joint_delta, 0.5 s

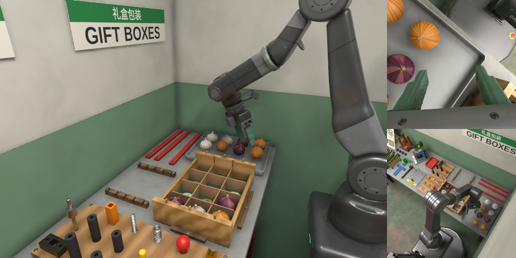R joints 11 32 93 -8 77 129, 408 -165 108, -39 -5 -92, -63 74 23, 62. Torso joints 387. Base. Camera 291 637 499, 35 -85 -40, -92 -38 0

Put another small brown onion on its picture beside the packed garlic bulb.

R575570478459488496500 B500500500
